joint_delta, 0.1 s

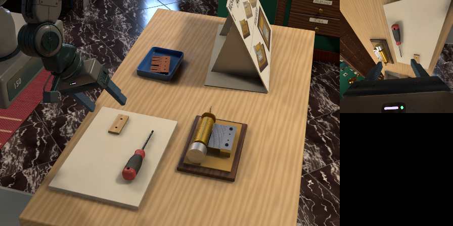R joints 2 30 -41 136 85 54 -21, 434 -135 185, 47 35 -81, -88 10 -47, 80. Torso joints 596. Base. Camera 824 -1094 898, -20 79 -58, 96 27 4

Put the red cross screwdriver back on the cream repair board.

R494489497510506488489500 B500500500
